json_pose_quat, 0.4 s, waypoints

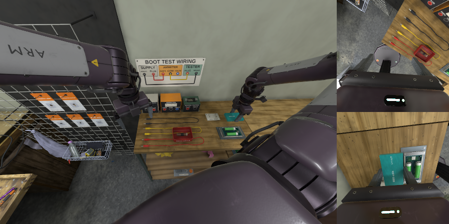R 297 -624 74, 0 -1 -100, -88 48 0, 56. L 437 -78 237, 0 0 -100, 0 -100 0, 110. Base. Camera 123 -44 615, 57 -34 -75, -51 -86 0
{"right": {"position": [0.297, -0.624, 0.074], "rotation": [0.001, 0.511, -0.859, 0.003], "gripper": 0.056}, "left": {"position": [0.437, -0.078, 0.237], "rotation": [0.001, -1.000, 0.000, 0.002], "gripper": 0.110}, "base": [0.000, 0.000, 0.000]}

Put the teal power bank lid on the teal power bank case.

{"right": {"position": [0.246, -0.571, 0.063], "rotation": [0.001, 0.512, -0.859, 0.000], "gripper": 0.043}, "left": {"rotation": [0.002, -1.000, 0.000, 0.000]}}
